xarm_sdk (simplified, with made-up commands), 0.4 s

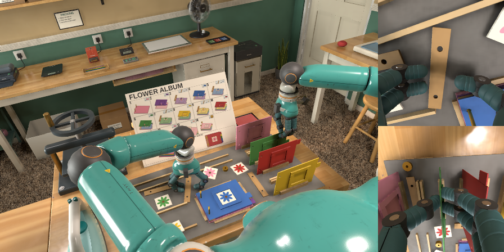R 473 -276 1009, 1 1 -100, -100 1 -1, 0, tips 0 -7 144, 12 6 146, -12 6 146. L 467 104 900, 1 1 -100, -37 -93 -1, 32, tips 0 25 129, 12 -24 131, -12 -24 131. Base. Camera -157 262 1638, 78 -23 -59, -35 -93 -10
right.set_servo_cartesian([473.1, -275.8, 1009.4, -179.2, 0.4, -90.8])
right.set_gripper_position(0)
right.move_thumb(0.0, -6.9, 144.5)
right.move_index(11.5, 6.3, 145.7)
right.move_middle(-11.5, 6.3, 145.8)
left.set_servo_cartesian([467.1, 104.2, 899.6, -179.2, -0.4, -21.4])
left.set_gripper_position(213)
left.move_thumb(0.0, 25.0, 129.4)
left.move_index(11.5, -23.6, 131.0)
left.move_middle(-11.5, -23.9, 130.9)
base.move(0.0, 0.0, 0.0)

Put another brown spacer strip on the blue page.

right.set_servo_cartesian([472.9, -276.1, 1009.5, -179.2, 0.4, -90.8])
right.move_thumb(0.0, 14.2, 132.1)
right.move_index(11.5, -9.9, 138.1)
right.move_middle(-11.5, -11.6, 136.0)
left.set_servo_cartesian([470.5, 108.7, 894.6, -179.0, 0.3, -24.1])
left.move_thumb(0.0, 24.6, 129.3)
left.move_index(11.5, -23.8, 130.9)
left.move_middle(-11.5, -23.7, 130.8)
base.move(-0.1, 0.2, 0.0)
